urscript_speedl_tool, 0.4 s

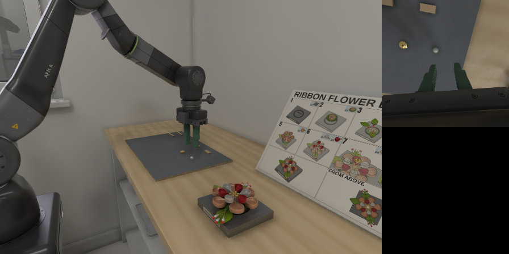R 0 260 735, 0 100 0, 66 0 -75, 32. Base. Camera 346, 0 27 96, 100 1 0

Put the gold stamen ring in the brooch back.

speedl(in_tool([0.075, -0.213, 0.049, 0.00, -0.01, 0.50]), a=5)
rq_move(180)
set_base([0.000, 0.000, 0.000])
